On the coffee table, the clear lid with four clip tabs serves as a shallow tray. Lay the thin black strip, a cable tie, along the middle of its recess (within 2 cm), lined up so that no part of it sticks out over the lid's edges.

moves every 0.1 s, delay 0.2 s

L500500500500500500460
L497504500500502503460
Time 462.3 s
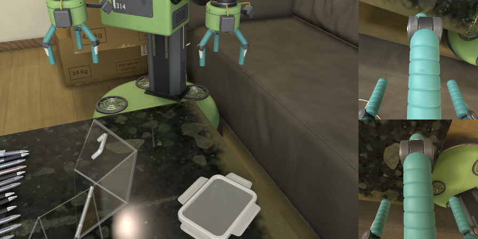C534 R438586441500600500409500542102e397540497 L527594457500600500409500542102e582532501

L491512501500504508460
L483523502500508515463
L474534502500512521500
L465542501500515525500
L458547500501517526500
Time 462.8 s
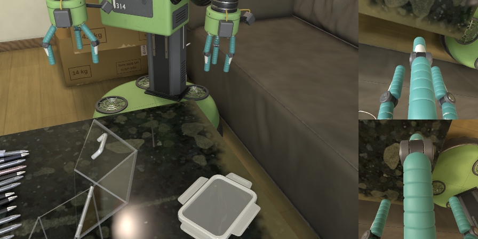C534 R438586441500600500409500542102e397540497 L523599457487599501413489548044e584536502

L453548499502517522500
L451547497503517515500
L451545497503515506500
L452541498502513497500
L455538499499511489500
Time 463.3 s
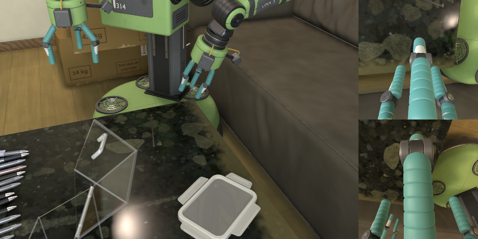C534 R438586441500600500409500542102e397540497 L505618456462592510432466565044e584554489

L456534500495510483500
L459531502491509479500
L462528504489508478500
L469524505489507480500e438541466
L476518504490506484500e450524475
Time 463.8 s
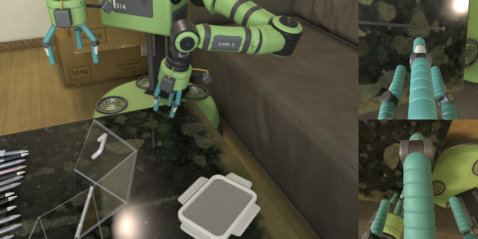C534 R439586441500600500409500542102e397540497 L488632457484598509437483576044e564588469

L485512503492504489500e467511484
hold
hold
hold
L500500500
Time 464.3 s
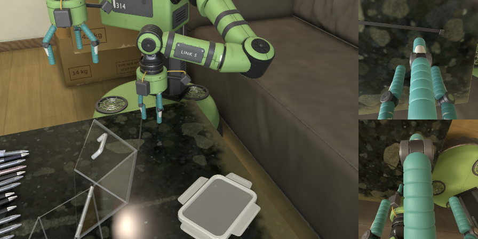C534 R438586441500600500409500542102e397540497 L482637458500600500440500580044e550594462

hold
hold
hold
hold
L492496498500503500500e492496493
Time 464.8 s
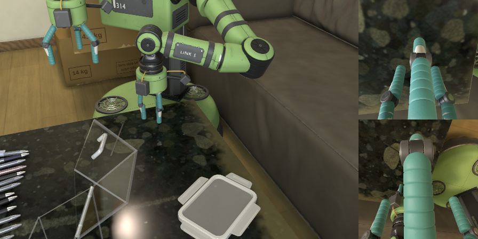C534 R438586441500600500409500542102e397540497 L482637458500600500440500580044e550594462

L483491496500505500500e484490486
L469488492500509500500e471486479
L460488489500511500500e462482476
L454495487500512500500e456485477
L453502487500512500500e455491482
L462508490500510500500
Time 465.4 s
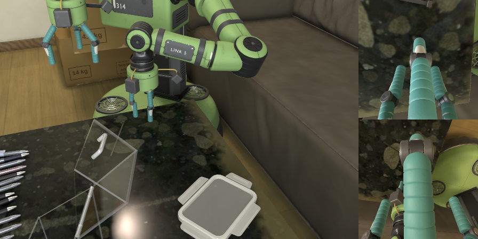C534 R439586441500600500409500542102e397540497 L473634455500600500448500585044e540589454

L475511494
L487509497
L495506499500501501500
hold
hold
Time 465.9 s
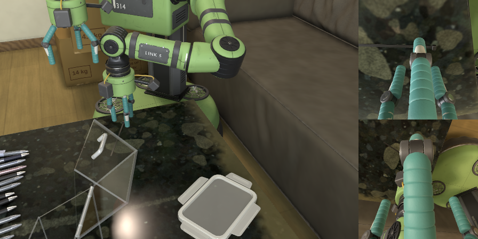C534 R438586441500600500409500542102e397540497 L461637452500600500457500590044e530589452

hold
hold
L500501500
L500503500
L499506500
L499507500
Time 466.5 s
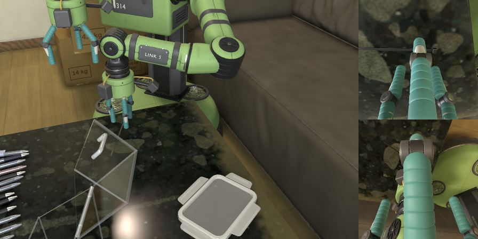C534 R438586441500600500409500542102e397540497 L460638452500600500457500590044e530590452

L499508500
L500508500
L500508500
L501508500
L501507500
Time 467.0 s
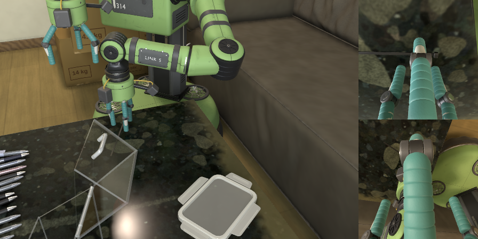C534 R438586441500600500409500542102e397540497 L460641452500600500457500590044e530591452

L500507500
L500506500499500500500
L500500500500500500500
hold
hold
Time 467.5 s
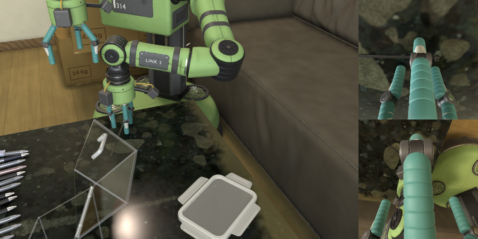C534 R439586442500600500409500542102e397540497 L460642452500600500457500590044e530592453

hold
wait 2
L500500500500500500460
L500502500499500500460
L500503500499500500460
L499504500500500500470
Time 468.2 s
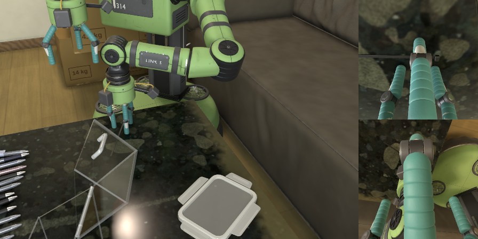C534 R438586441500600500409500542102e397540497 L461642452500600500457500590031e530592453

hold
hold
hold
L505493495500500500500
L512484488500501500500
L525475476500504500500
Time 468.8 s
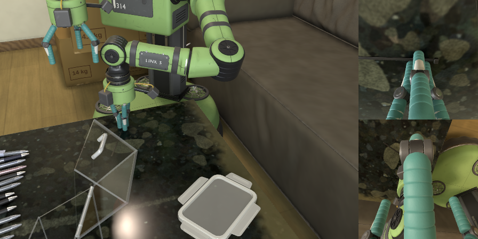C534 R439586441500600500409500542102e397540497 L461642452500600500457500590009e530592453

L537472466500508500500
L546475458500511500500
L551480454500513500500
L552485452500513500500
L553488451500513499500
